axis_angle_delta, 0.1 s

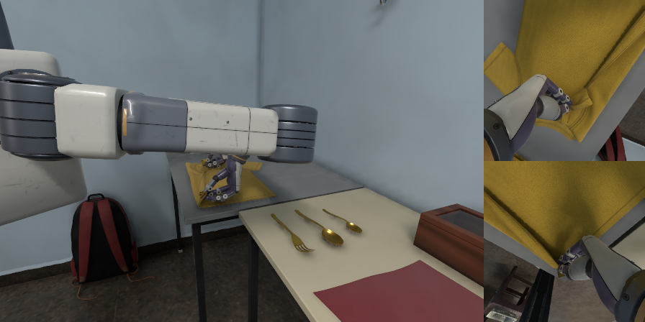R 439 -95 815, -78 45 -44, 38 -22 -90, 0, tips 15 41 125, 22 51 126, 4 51 125, -12 47 122, -28 49 109. L 641 125 811, -36 65 -67, -32 58 74, 0, tips 13 -42 124, 22 -48 125, 4 -53 127, -12 -47 122, -27 -49 109. Camera -11 -629 1142, 72 62 -31, 65 -76 0

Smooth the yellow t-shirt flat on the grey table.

right position: 0.3 -0.2 0.2; rotation: 0.50 0.86 0.00 4.7; gripper: 0.0; thumb: 0.4 3.1 -1.5; index: -0.3 -1.9 -0.9; middle: 0.1 -0.8 -0.4; ring: 0.0 0.1 0.0; little: 0.0 0.0 0.0
left position: 0.0 0.0 0.0; thumb: 0.5 -2.8 -1.4; index: -0.4 1.7 -0.8; middle: 0.1 1.2 -0.6; ring: 0.0 0.0 0.0; little: 0.0 0.0 0.0
